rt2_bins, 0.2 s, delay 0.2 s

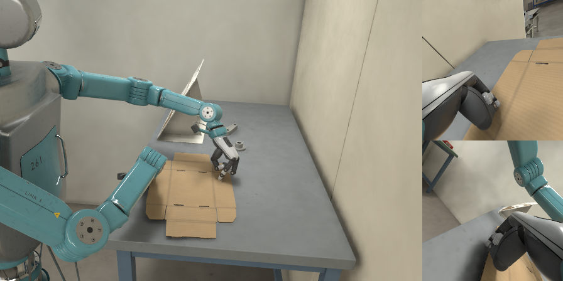R 380 199 12, -1 33 -95, -14 94 32, 0, tips 21 44 80, 17 48 124, 6 44 74. L 616 228 15, -19 -20 -96, -86 51 7, 0, tips 21 -44 80, 18 -45 123, 6 -44 74. Base. Camera 550 -788 618, 2 91 -42, 100 0 5

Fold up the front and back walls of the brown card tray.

0 129 128 130 129 100 127 255 128 128 128 128 128 128 128 128 128 128 128 128 128 128 128 255 128 128 128 128 128 128 128 128 128 128 128 128
